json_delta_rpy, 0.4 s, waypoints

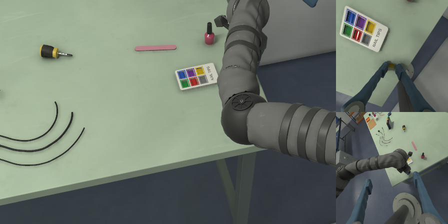R 420 -93 357, 47 49 -73, 41 -86 -31, 124. L 531 -50 20, 0 0 -100, -50 -86 0, 23. Camera 163 835 1177, 34 -49 -80, -86 -51 -6

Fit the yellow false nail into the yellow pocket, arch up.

{"right": {"position": {"x": -0.1, "y": 0.2, "z": 0.1}, "rotation": {"roll": 0.0, "pitch": 0.0, "yaw": 0.1}}, "left": {"position": {"x": 0.1, "y": 0.4, "z": -5.9}, "rotation": {"roll": -0.1, "pitch": 0.0, "yaw": 0.6}}}
